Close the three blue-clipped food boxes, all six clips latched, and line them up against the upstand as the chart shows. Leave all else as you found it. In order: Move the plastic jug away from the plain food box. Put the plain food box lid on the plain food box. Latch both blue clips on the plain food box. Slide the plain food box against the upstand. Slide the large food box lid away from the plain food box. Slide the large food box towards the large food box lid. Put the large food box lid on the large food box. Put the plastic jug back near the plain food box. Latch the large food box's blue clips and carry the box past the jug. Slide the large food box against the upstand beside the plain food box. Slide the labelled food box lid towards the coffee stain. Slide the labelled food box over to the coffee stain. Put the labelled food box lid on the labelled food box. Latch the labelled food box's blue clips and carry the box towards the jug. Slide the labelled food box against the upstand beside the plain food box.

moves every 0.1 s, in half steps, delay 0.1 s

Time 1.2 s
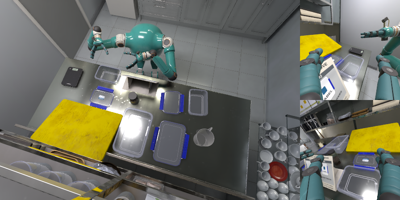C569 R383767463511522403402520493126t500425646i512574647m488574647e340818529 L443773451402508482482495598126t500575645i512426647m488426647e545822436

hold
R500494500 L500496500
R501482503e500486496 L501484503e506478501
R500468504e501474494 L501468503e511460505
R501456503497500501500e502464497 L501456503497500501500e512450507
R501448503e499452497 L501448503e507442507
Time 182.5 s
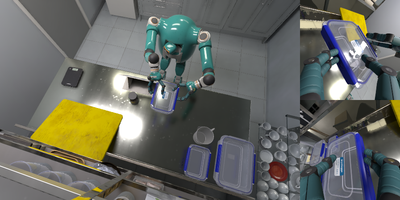C569 R508746359507562422416546529068t500457645i512542647m488542646e495764455 L544747356416552483452446569056t500537645i512464647m488464647e615773409

B499527499
B499525499
B500524499
Li500523495 B500523499
Rm500475496 B500521498
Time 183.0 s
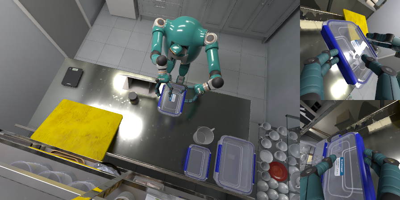C569 R520746354507562422416546529068t500457645i512542647m488543647e508764450 L556747351416552483452446570056t500537645i512464647m488464647e627773404

B500520498
Li500523495 B500519499
B500518500
B500516499
Rm500474496 B499514499
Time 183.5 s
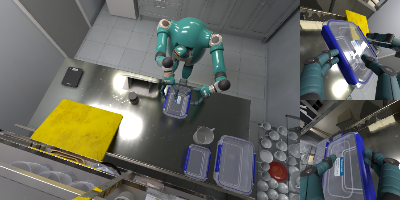C569 R529746351507562422416546529068t500457645i512542647m488543647e517764447 L565747347416552483453446570055t500537645i512465646m488464647e636773399

B499513499
Li500521496 B500512500
B500510500
B500508500
B500507499
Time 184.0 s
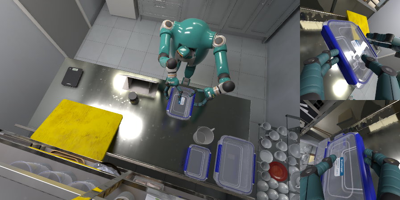C569 R534746348506562422416546529068t500457645i512542647m488543647e522764444 L570747344416552484453446570055t500537645i512465646m488464647e642773397

B500505499
Li500520496 B500503500
hold
hold
Rm500473496
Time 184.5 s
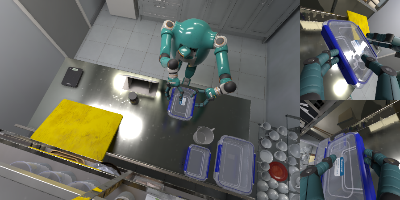C569 R535746348506562422416546530068t500457645i512542647m488543647e524764444 L571747344416552484453446570055t500537645i512465646m488464647e643773396

hold
Li500520497
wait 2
R518520497 L487520506
R520546494 L490546505501508503500
R524582491m500473495 L492582502i500520496
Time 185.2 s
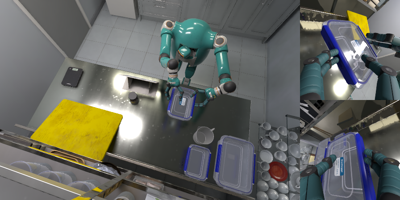C569 R536749348506562422416546530068t500457645i512542647m488543647e524768444 L571750344416552484453446570055t500537645i512464647m488464647e644777397

R527606491498500496500 L494608499
R528622489498502496500 L496622500501508503500
R529622492 L496624500500510504500i500521496
R529622492498500496500 L495624501501510505500
R527624491e513576529 L495626501
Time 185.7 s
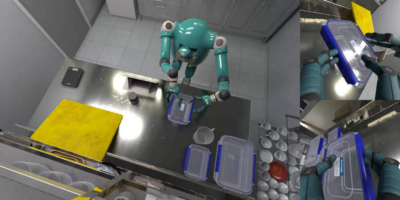C569 R538779346505562422417545531068t500457645i512542647m488542646e526792450 L574780341416552486454446571056t500537645i512463647m488464647e649798404

R529624492498500496500e513570532 L495624501501508503500i500522496
R529618492e516562531 L495618501501508503500
R526594492m500474496 L491596504
R522570495499500495500 L487572506i500523496
R515542498 L487544506500508504500
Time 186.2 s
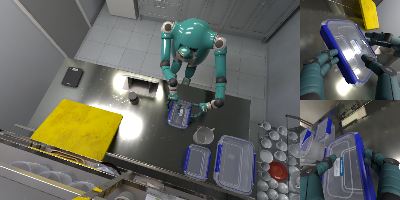C569 R540809345503562422417545533068t500457645i512542647m488542646e528807457 L576810340416552487455446571056t500537645i512463647m488464647e651810411

R512522500 L490526508
R501508503 L494510506
R492498505 L500504504
R486482503498498496500 L507488500i500515497
R482464506m500482497 L514468497i500511498
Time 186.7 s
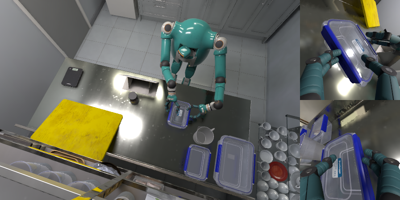C569 R537813346504562422418546533063t500457645i512542647m488532646e527809458 L577815340415552489457446572050t500537645i512474645m488464647e652811411

R482442515500498500500m500494499 L508452498497500498500i500497501
R479428527501498505500m500516503 L498448503494494494500t500502500i500484503m500499500
R473420549502496513500m500522503e467488496 L482464515487488487500t500510500i500474503m500491500
R465424572503492518500m500519502e456494503 L470484522479484480500t500511500i500477501m500489500
R462424585504490521500e455492505 L463496526476482478500i500485500
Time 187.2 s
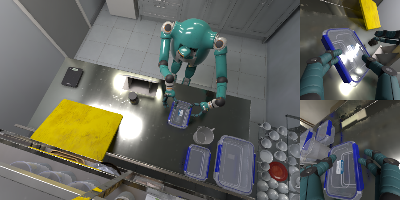C569 R531795355503563422414541530064t500457645i512542647m488535646e519806458 L576804341420556480450455574063t500542646i512463647m488459647e654809410

R461422586505490522500e454484502 L462498528476482478500
R460424588507490523500 L462506528476482478500
R460426588505490522500 L464510525478484479500
R463428580504492521500 L469510521478486482500
R465434572505492519500e450458498 L471512520482486484500
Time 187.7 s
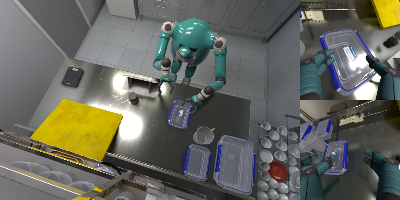C569 R520775379496565424405521523068t500457645i512542647m488541646e507800458 L566806348438564454431484571077t500548645i512453646m488453647e650812412

R467438569505492519500e405432514 L474514519483486485500
R466440571505492519500e373410532 L473514517483488485500
R466444571506494518500e382402543 L473512517483488485500
R474456554504494512500e420422538 L479512515487490490500
R483464539504496509500e450444528 L487506511491494492500
